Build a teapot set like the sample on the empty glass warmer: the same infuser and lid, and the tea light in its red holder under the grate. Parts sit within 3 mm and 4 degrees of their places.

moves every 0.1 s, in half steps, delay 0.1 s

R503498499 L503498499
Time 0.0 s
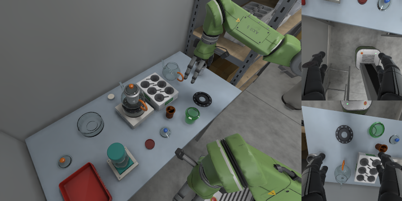C555 R556617377500600500434500425126t518426647i518574647m482574647r482426647e622569341 L535628265500600500566500576126t518574647i518426647m482426647r482574647e605584239

R510494502500504500500t500506500i500494500m500494500r500506500 L504496508
R521486507500512500500t500512500i500489500m500489500r500511500 L505492521500502500500e491502507
R536476513500524500500t500511500i500489500m500489500r500511500 L508482543500504500500e484506514
R549466518500536500500t500509499i500490499m500490499r500510499 L511474564500504500500e477500522
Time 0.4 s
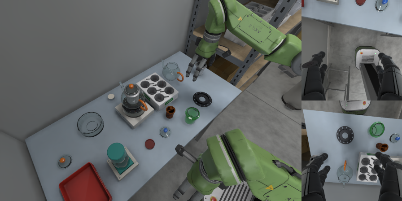C555 R558615378500600500430500429113t518435647i518565647m482565647r482435647e624569341 L535627268500600500566500575126t518574647i518426647m482426647r482574647e605584239

R554460522500544500500t500506500i500489500m500489500r500511500 L514468584500506500500
R558460523500548500500t500505500i500489500m500489500r500511500 L517464595500508500500
R553466519500542500500t500505500i500488500m500488500r500512500e515496505 L516460602502510501500e470472542
R543470516498532499500t500507500i500489500m500489500r500511500e509502505 L516460602502510501500e467474550
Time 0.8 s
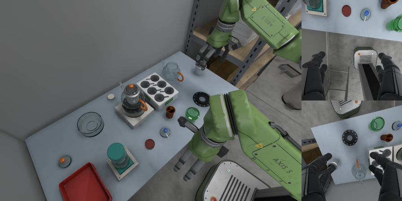C555 R569607383499600500411500455091t518444647i518552647m482552647r482448647e630568342 L538620287500600499570501571126t518574647i518426647m482426647r482574647e600581245

R530480511498522499500t500508500i500489500m500489500r500511500e504504508 L514462597502508501500e469472550
R519488507500512500500t500508500i500488500m500488500r500512500 L511466587502508501500
R510494502501504498500t500509500i500488500m500488500r500512500 L510474567
R505496498t500509500i500488500m500488500r500512500 L509480546502504501500
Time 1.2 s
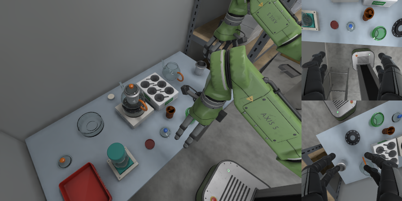C555 R575603386499600500406499467068t518454647i518537647m482537647r482462647e633569343 L540612307500600499574501567126t518574647i518426647m482426647r482574647e593575255

Rt500509500i500495500m500495500r500505500 L506488524
Rt500511500i500495500m500495500r500505500 L504494508
Rt500512500
Rt500504499i500490498m500490498r500510498
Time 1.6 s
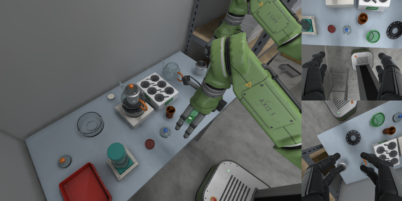C555 R575603386500600500406500467046t518467647i518529647m482529647r482471647e633568343 L541610312499600500575501566126t518574647i518426647m482426647r482574647e592572259

Rt500513496i500476492m500476492r500524492
Rt500504499i500496499m500496499r500504499
Rt500500501i500508502m500508502r500492502
R503498497 L503498497
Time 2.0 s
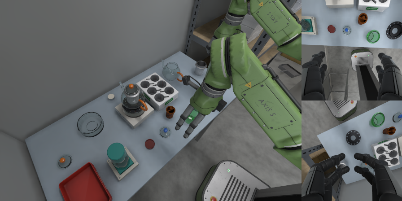C555 R575603386500600500406500467028t518475645i518519645m482519645r482481645e633568343 L540611312500600500575500566126t518574647i518426647m482426647r482574647e592572259

hold
hold
hold
R503498499
B502501501
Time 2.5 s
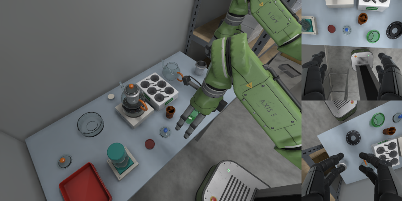C555 R575603385500600500406500467037t518473646i518526646m482526646r482474646e633568343 L541610312499600500575500566126t518574647i518426647m482426647r482574647e592572259

B507505504
B515510509
B523515513
B530520517
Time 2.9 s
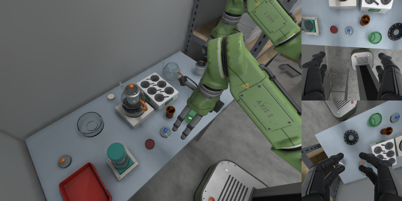C555 R569602385499600500406500465037t518473646i518526646m482526646r482474646e629568343 L536610310499600500574501567126t518574647i518426647m482426647r482574647e588572258

B535525520
L494502498501500498500 B541529524
B545532526
B548534529
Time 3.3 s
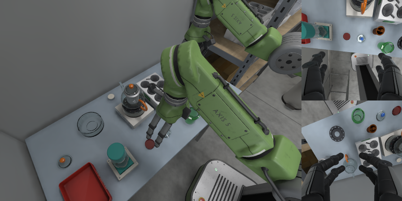C555 R541603380500600500409500460037t518473646i518526646m482526646r482474646e606568343 L513611304500600500569500572126t518574647i518426647m482426647r482574647e571572256

B550535530
B553537531
B553537531
B552537531
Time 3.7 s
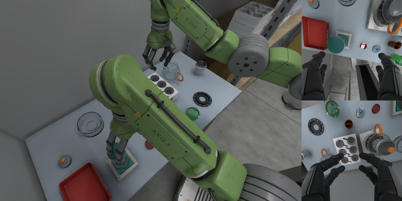C555 R504603371500600500413500452037t518473646i518526646m482526646r482474646e573568340 L483610293500600500563500578126t518574647i518426647m482426647r482574647e545572250

B551536530
B548534528
B544530526
L507496498 B539527523
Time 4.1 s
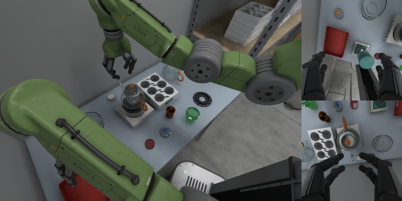C555 R468603359500600500417500444037t518473646i518526646m482526646r482474646e540568334 L454611279500600500556500583126t518574647i518426647m482426647r482574647e520572242

B534524520
B528519516
B521514512
B514509508
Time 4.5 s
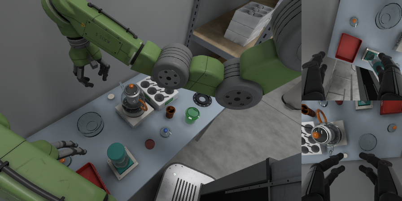C555 R446603349500600500420501440037t518473646i518526646m482526646r482474646e518568328 L437611268500600500551500586126t518574647i518426647m482426647r482574647e504572235

B507505504
R510496502
hold
hold
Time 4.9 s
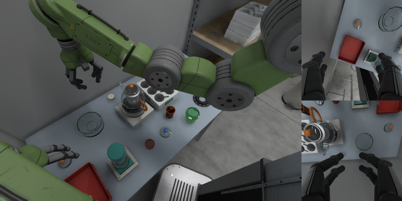C555 R443603348500600500421500439037t518473646i518526646m482526646r482474646e512568326 L434610267500600500550500587126t518574647i518426647m482426647r482574647e500572233

hold
hold
hold
hold
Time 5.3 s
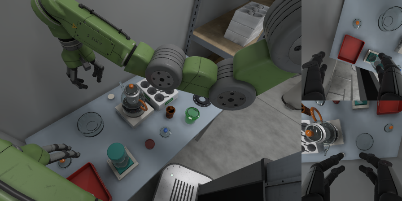C555 R443603348500600500421500439037t518473646i518526646m482526646r482474646e512568326 L434610267500600500550500587126t518574647i518426647m482426647r482574647e499572233

hold
hold
R507512509
R507532522e502520511
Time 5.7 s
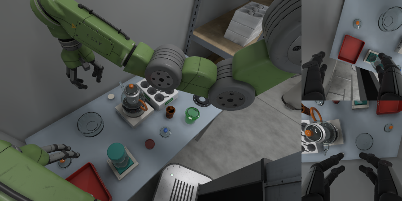C555 R443603348500600500421500439037t518473646i518526646m482526646r482474646e512568326 L434610267500600500550500587126t518574647i518426647m482426647r482574647e499572233

R508558541e510526519
R514580556e513534522 Le497498501
R515596563
R517600566
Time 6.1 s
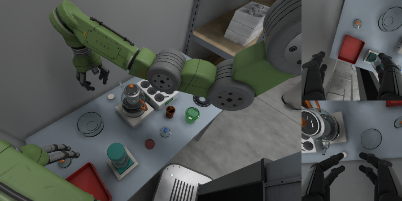C555 R445620359501600500421500439037t518473646i518526646m482526646r482474646e514576331 L434611267500600500550500587126t518574647i518426647m482426647r482574647e499572233

R515606559501502503500
R513604547
R511588529
R507564517
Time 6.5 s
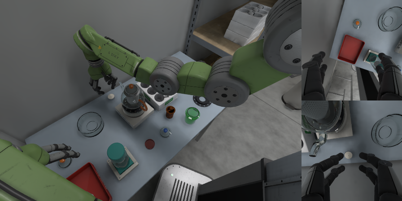C555 R447639369500600500420500439037t518473646i518526646m482526646r482474646e516584334 L434610267500600500550500587126t518574647i518426647m482426647r482574647e499572233

R504538508
R503518503
R503506499
hold
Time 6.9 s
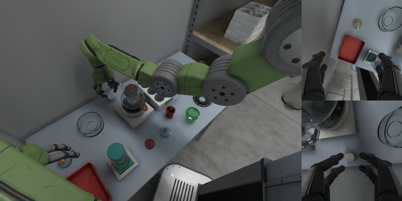C555 R447647371500600500420500439037t518473646i518526646m482526646r482474646e516587335 L434610267500600500550500587126t518574647i518426647m482426647r482574647e499572233

hold
R503498499500502500500
hold
R503498499500500500500
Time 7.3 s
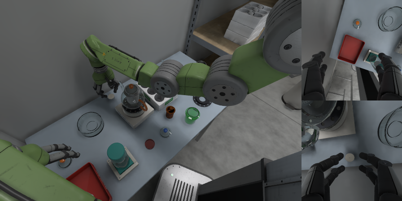C555 R447647371500600500420500440037t518473646i518526646m482526646r482474646e516588335 L434610267500600500550500587126t518574647i518426647m482426647r482574647e499572233

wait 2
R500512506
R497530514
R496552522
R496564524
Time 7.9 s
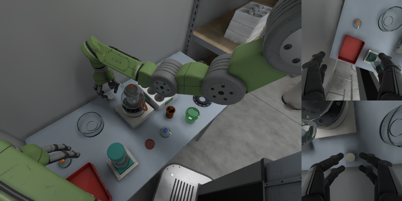C555 R447650372500600500420500440037t518473646i518526646m482526646r482474646e516588336 L434610267500600500550500587126t518574647i518426647m482426647r482574647e499572233

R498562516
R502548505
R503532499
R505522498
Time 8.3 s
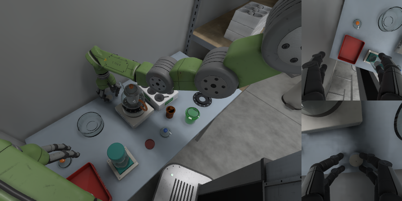C555 R446663376500600500420500440037t518473646i518526646m482526646r482474646e513587339 L434610267500600500550500587126t518574647i518426647m482426647r482574647e499572233

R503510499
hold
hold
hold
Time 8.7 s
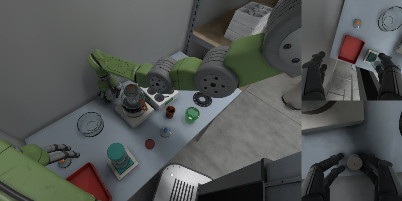C555 R446666376500600500420500440037t518473646i518526646m482526646r482474646e513588339 L434610267500600500550500587126t518574647i518426647m482426647r482574647e499572233

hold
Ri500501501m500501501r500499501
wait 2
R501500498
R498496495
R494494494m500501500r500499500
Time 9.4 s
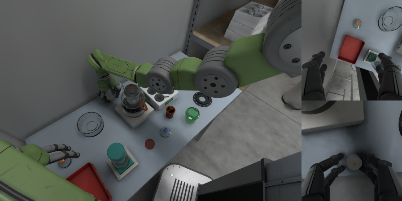C555 R446665376500600500420500440037t518473646i518527647m482527647r482473647e513588339 L434610267500600500550500587126t518574647i518426647m482426647r482574647e499572233

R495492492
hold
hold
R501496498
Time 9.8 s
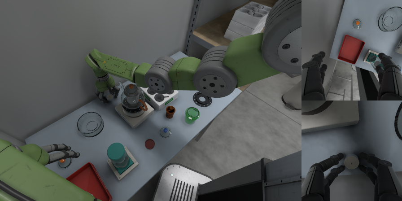C555 R445665375500600500420500440038t518473646i518527647m482527647r482473647e512587338 L434610267500600500550500587126t518574647i518426647m482426647r482574647e499572233

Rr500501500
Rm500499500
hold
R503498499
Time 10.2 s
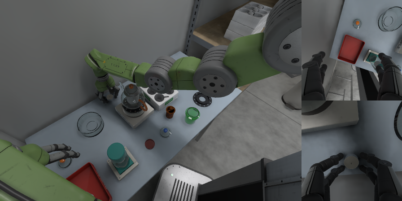C555 R444665375500600500420500440038t518473646i518527647m482527647r482473647e512587339 L434610267500600500550500587126t518574647i518426647m482426647r482574647e499572233

hold
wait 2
Rt500504501i500494500m500494500r500505500
Rt500504501
Rt500505500i500494500m500494500r500505500
